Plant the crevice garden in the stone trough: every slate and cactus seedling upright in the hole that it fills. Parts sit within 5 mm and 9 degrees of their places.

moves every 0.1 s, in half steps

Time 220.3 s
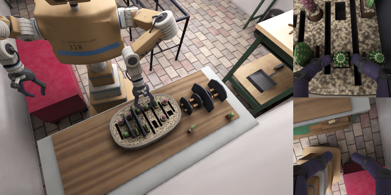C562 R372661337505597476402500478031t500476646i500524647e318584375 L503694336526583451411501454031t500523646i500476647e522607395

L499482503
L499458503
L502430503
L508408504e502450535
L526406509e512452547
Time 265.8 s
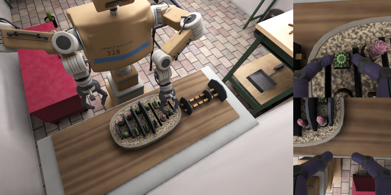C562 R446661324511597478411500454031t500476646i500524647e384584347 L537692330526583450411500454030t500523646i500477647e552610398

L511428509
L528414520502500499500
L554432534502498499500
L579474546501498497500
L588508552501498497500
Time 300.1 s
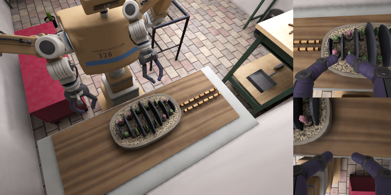C562 R435661318511597478411500454031t500476646i500524647e374584342 L514651353536575444413504450012t500514646i500486647e526572421

hold
hold
hold
hold
hold
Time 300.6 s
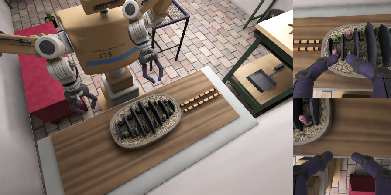C562 R435661318511597478411500454031t500476646i500524647e374584342 L514651353536575444413504450012t500514646i500486647e526572421

done
